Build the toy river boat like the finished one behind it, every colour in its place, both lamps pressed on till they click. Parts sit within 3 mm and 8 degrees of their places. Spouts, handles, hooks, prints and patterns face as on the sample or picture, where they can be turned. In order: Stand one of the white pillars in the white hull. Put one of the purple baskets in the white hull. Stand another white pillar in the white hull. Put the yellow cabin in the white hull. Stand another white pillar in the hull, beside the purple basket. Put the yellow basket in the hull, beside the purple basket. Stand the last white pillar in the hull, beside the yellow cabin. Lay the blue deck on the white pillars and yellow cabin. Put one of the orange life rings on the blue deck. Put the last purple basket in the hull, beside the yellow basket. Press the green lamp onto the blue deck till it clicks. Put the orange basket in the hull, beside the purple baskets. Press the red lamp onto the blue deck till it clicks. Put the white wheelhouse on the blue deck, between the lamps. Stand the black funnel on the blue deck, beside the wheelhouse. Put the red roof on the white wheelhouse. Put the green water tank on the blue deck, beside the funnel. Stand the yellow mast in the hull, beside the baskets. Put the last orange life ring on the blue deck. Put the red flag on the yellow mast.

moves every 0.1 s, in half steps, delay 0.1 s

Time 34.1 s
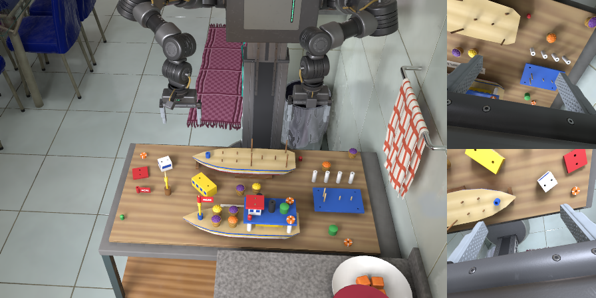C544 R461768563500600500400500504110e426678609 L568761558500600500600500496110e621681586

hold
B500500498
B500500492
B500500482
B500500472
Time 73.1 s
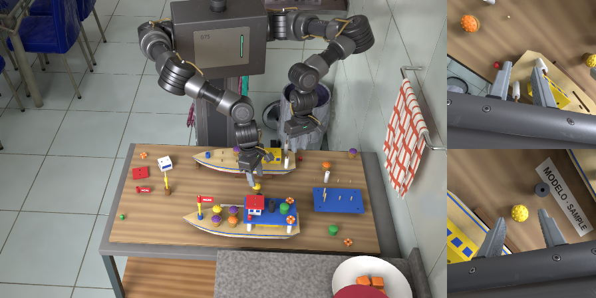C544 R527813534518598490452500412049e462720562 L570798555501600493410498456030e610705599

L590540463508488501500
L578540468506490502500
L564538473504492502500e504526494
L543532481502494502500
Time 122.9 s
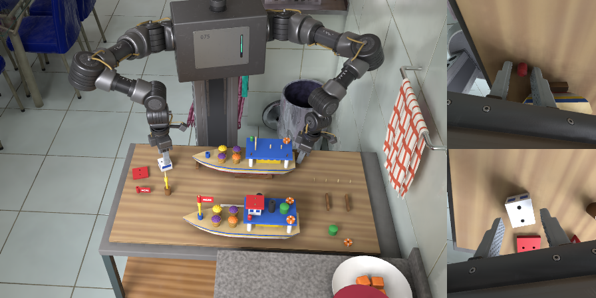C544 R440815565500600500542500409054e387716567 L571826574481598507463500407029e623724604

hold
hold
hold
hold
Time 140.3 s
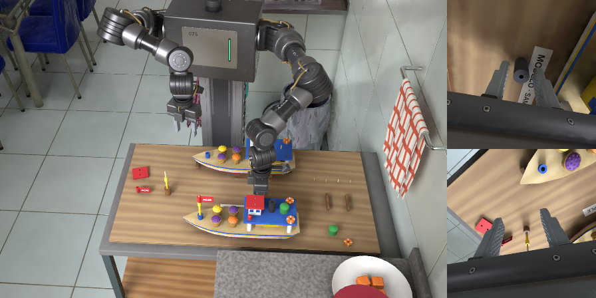C544 R464781563500600500592500460055e412689590 L529821520500600500494500400037e569722557

hold
L500500502500500500463
hold
hold
hold
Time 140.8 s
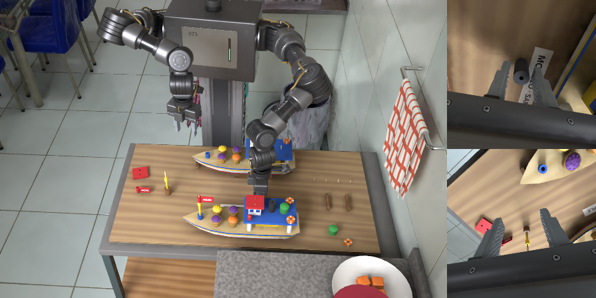C544 R464781563500600500592500460055e412689590 L529821521500600500494500400020e569722557

hold
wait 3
R488508499500506498512 L500478502500504500500
R474520496502514494500 L501454508500506500500
R455532493503524490500 L504428524500510500500
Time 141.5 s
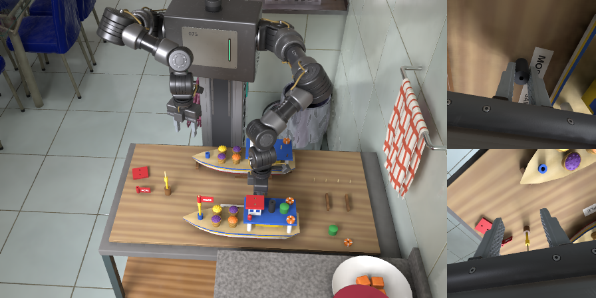C544 R463782563501600501591500457065e409691590 L529819521500600500493500400019e570719557

R443540492503532488500 L509418543502514500500e536436523
R435546493505534486500 L517416561502516500500e546432531
R435548493507536485500 L522422577502516500500e553438534
R435548491507536485500 L525428588500518500500e559444540
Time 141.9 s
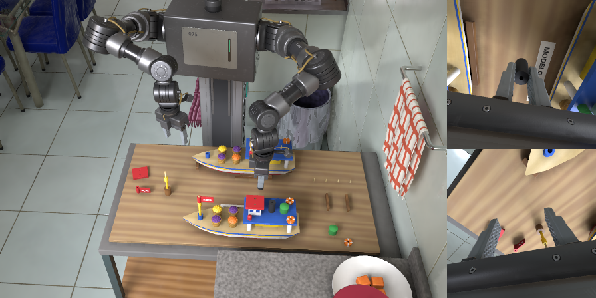C544 R451790561510599503579494439067e392700590 L531803530500600500483500401019e579707563

R435548491509536487500 L525436594500518500500
R437550491509536487500 L527446598502516500500
R437550491509536487500 L527456598502516500500
R437552491511536487500 L525470590502514500500
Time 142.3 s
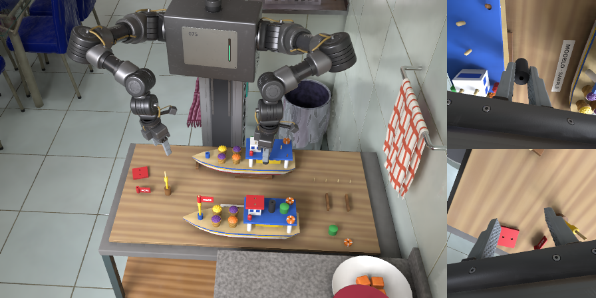C544 R440798560519598505563492423067e381708592 L535792546499600499473499404019e588700569

R437552493511536487500 L522482579502512500500
R437554491513536487500 L516498557502510500500e523490518
R441554490513534487500 L509510537502508500500
R451550492511528489500 L503510518
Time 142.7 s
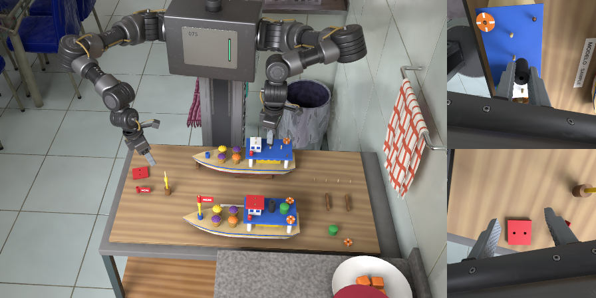C544 R426810558531595507538494408067e366722597 L540788563499600499464499407019e597697575

R462546495511524491500
R476536496510520493500e486526507
R486526497506514496500
R494514500
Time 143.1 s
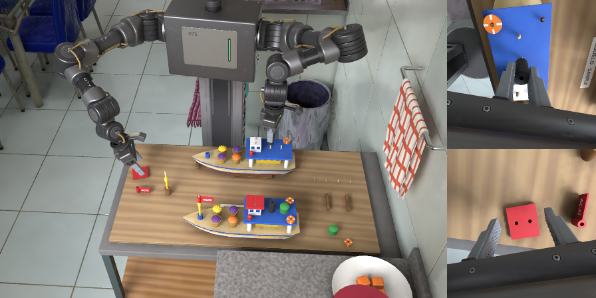C544 R419819556537592508523500403067e363728599 L540789564499600500463500407019e597697575

hold
R500498500500500500500
R500498500
hold
